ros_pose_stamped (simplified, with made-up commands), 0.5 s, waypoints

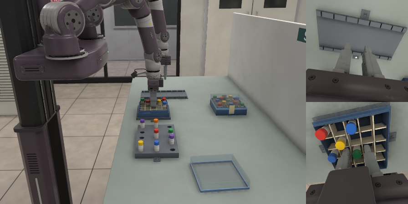R 337 135 57, -1 0 -100, -1 -100 0, 31. L 387 396 105, -1 0 -100, 100 -1 -1, 26. Base. Camera 330 -1056 510, 0 94 -35, 100 -1 -1
right_pose: {position: {x: 0.3372, y: 0.1350, z: 0.0567}, orientation: {x: -1.000, y: 0.003, z: 0.003, w: 0.001}}
right_gripper: {position: 0.0309}
left_pose: {position: {x: 0.3874, y: 0.3960, z: 0.1053}, orientation: {x: -0.711, y: -0.703, z: 0.004, w: 0.000}}
left_gripper: {position: 0.0260}
base: {forward: 0.0000, left: 0.0000, turn_left: 0.000}

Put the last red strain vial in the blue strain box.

right_pose: {position: {x: 0.3384, y: 0.1024, z: 0.0868}, orientation: {x: -1.000, y: 0.002, z: 0.003, w: 0.002}}
right_gripper: {position: 0.0299}
left_pose: {position: {x: 0.3872, y: 0.3960, z: 0.1056}, orientation: {x: -0.711, y: -0.703, z: 0.004, w: 0.000}}
base: {forward: 0.0000, left: 0.0001, turn_left: 0.000}
